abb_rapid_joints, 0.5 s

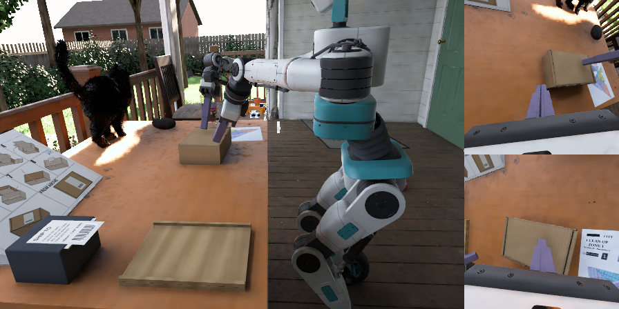R joints 73 15 -65 76 -101 82 -130, 546 35 97, 7 42 -90, 12 -90 -41, 0. L joints 105 88 -106 134 -97 54 -119, 422 256 124, 46 -35 -82, 10 -89 44, 1. Torso joints 274. Base. Camera 127 1146 413, 25 -90 -35, -97 -25 -5
T_ROB_R: MoveAbsJ [73.4,14.6,-65.0,76.0,-100.7,82.1,-130.5], vmax, fine, tool0;
T_ROB_R: g_MoveTo 0.0;
T_ROB_L: MoveAbsJ [105.0,87.7,-105.8,134.2,-96.5,54.1,-119.4], vmax, fine, tool0;
T_ROB_L: g_MoveTo 1.0;
Set_torso [273.7];
Set_base [0.0,0.0,0.0];

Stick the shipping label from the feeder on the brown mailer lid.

T_ROB_R: MoveAbsJ [66.3,23.7,-58.2,79.4,-91.2,79.5,-139.3], vmax, fine, tool0;
T_ROB_L: MoveAbsJ [108.8,105.4,-111.2,123.2,-83.7,48.2,-136.9], vmax, fine, tool0;
T_ROB_L: g_MoveTo 28.0;
Set_torso [275.0];
Set_base [-0.1,-0.1,0.0];
